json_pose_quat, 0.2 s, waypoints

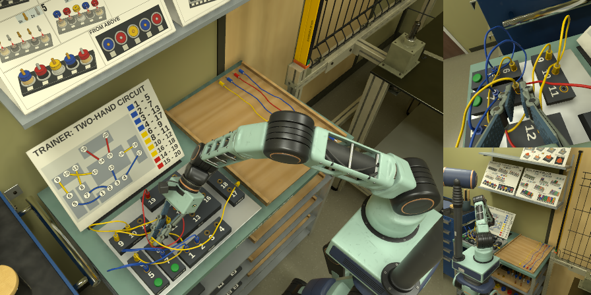R 476 439 77, 1 71 -71, 100 -2 0, 13. Base. Camera -25 697 1208, 42 -44 -80, -71 -71 1
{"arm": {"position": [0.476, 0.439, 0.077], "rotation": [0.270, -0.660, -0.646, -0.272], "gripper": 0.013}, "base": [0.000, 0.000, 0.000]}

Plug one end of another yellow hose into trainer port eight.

{"arm": {"position": [0.477, 0.439, 0.069], "gripper": 0.000}}
